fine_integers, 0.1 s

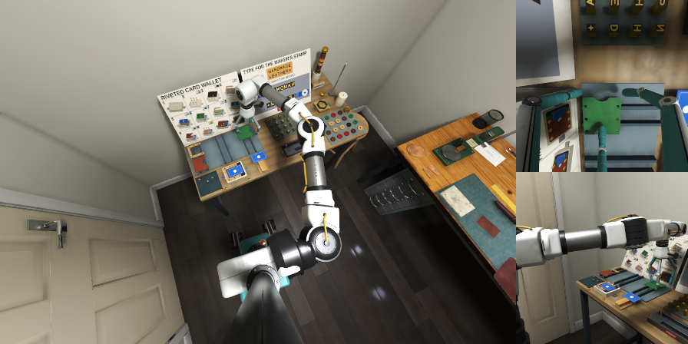R 727 -162 42, 0 0 -100, -91 41 0, 89, tips 0 -51 200, 44 26 199, -44 26 200. Camera 108 -23 967, 34 -11 -93, -30 -95 0
72663,-16171,4160,17003,-26373,19,8940,0,-5082,19952,4426,2566,19913,-4438,2578,19960

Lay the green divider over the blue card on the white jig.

72671,-16172,4157,17002,-26383,28,8823,0,-4442,19953,3890,2229,19914,-5020,2923,19959
